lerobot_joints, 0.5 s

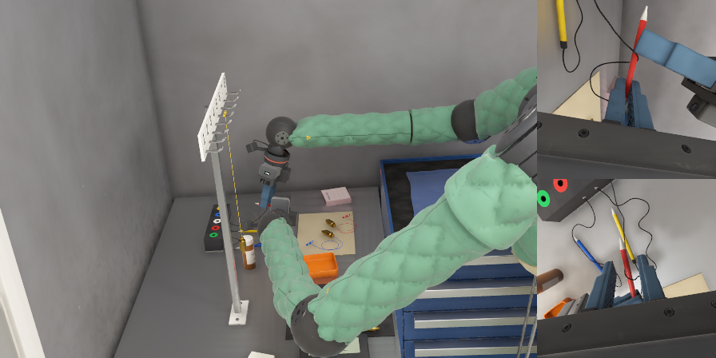R joints 47 34 -50 79 -124 76 -159, 930 -249 93, 23 19 -95, 19 -97 -15, 28. L joints 43 9 -64 69 98 -16 23, 880 -255 79, 42 -88 -24, -1 -27 96, 6. Torso joints 925. Base. Camera -105 1232 1055, 51 -74 -44, -85 -52 -10
{"right_j1.pos": 47.1, "right_j2.pos": 33.8, "right_j3.pos": -50.4, "right_j4.pos": 78.8, "right_j5.pos": -124.2, "right_j6.pos": 75.8, "right_j7.pos": -158.7, "right_grip.pos": 25, "left_j1.pos": 42.6, "left_j2.pos": 9.1, "left_j3.pos": -63.8, "left_j4.pos": 68.7, "left_j5.pos": 98.2, "left_j6.pos": -16.1, "left_j7.pos": 23.2, "left_grip.pos": 5, "t1.pos": 924.7, "forward.pos": 0.0, "left.pos": 0.0, "turn_left.pos": 0.0}

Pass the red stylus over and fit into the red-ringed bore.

{"right_j1.pos": 45.2, "right_j2.pos": 38.6, "right_j3.pos": -49.4, "right_j4.pos": 87.4, "right_j5.pos": -127.6, "right_j6.pos": 70.6, "right_j7.pos": -157.7, "right_grip.pos": 25, "left_j1.pos": 41.9, "left_j2.pos": 10.0, "left_j3.pos": -63.1, "left_j4.pos": 70.1, "left_j5.pos": 101.4, "left_j6.pos": -12.5, "left_j7.pos": 26.1, "left_grip.pos": 0, "t1.pos": 924.9, "forward.pos": 0.0, "left.pos": 0.1, "turn_left.pos": 0.0}
